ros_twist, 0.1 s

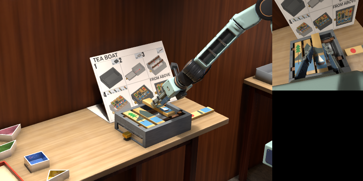R 601 187 125, 68 -5 -73, -7 -100 0, 39. Base. Camera -618 1421 943, 68 -61 -40, -67 -75 1

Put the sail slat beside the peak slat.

twist: {linear: {x: 0.001, y: 0.000, z: -0.020}, angular: {x: 0.00, y: 0.00, z: 0.00}}
gripper: {position: 0.030}
cmd_vel: {linear: {x: 0.000, y: 0.000}, angular: {z: 0.00}}
